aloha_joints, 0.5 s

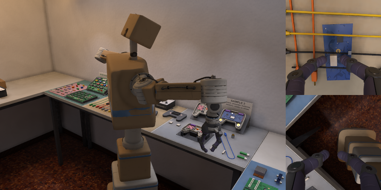R joints 110 49 -117 123 -73 4 -17, 323 -314 141, 0 0 -100, -100 2 0, 15, tips 0 -16 146, 0 16 147. L joints 84 126 -124 122 -54 -16 -55, 31 533 22, 0 0 -100, 70 71 0, 24, tips 0 20 146, 0 -20 147. Torso joints 581. Base. Camera -173 -1243 793, 17 92 -35, 98 -19 0
[1.470, 2.201, -2.164, 2.135, -0.945, -0.286, -0.958, 0.19, 0.000, 0.020, 0.146, 0.000, -0.020, 0.147, 1.913, 0.854, -2.033, 2.143, -1.280, 0.068, -0.303, 0.12, 0.000, -0.016, 0.146, 0.000, 0.016, 0.147, 0.581, 0.000, 0.000, 0.000]

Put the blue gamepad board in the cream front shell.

[1.481, 2.198, -2.190, 2.126, -0.923, -0.296, -0.970, 0.19, 0.000, 0.019, 0.146, 0.000, -0.021, 0.147, 1.913, 0.854, -2.033, 2.143, -1.280, 0.068, -0.302, 0.12, 0.000, -0.016, 0.145, 0.000, 0.016, 0.146, 0.581, 0.000, 0.000, 0.000]
